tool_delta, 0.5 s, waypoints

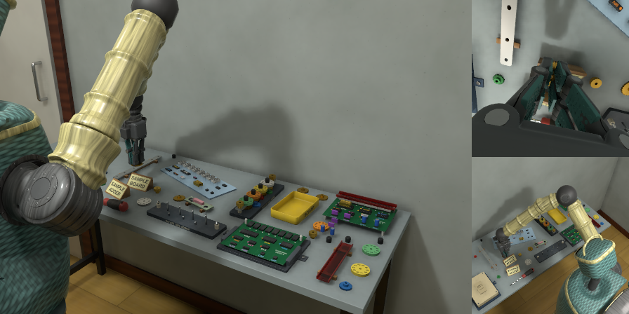R -366 615 1496, 0 100 2, 83 1 -56, 7. Base. Camera 715, 0 38 93, 100 0 0

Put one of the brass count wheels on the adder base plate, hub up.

R420674498499499500493 B500500500
